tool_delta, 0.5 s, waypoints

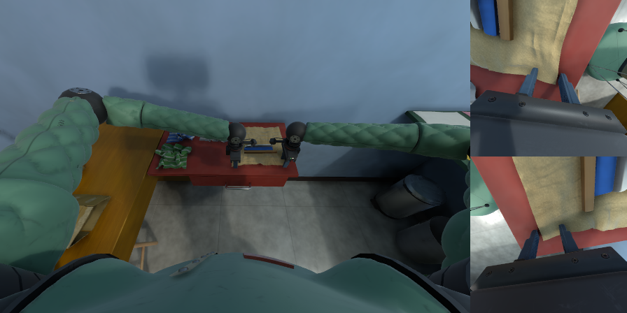R 253 657 479, 0 100 2, 1 -2 100, 41. L 1 657 475, 0 100 2, -1 2 -100, 42. Base. Head 0 52. Camera 1433, 0 79 61, 100 0 0

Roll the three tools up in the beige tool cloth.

R500500504500500500500 L500500504 B500500500 E501500
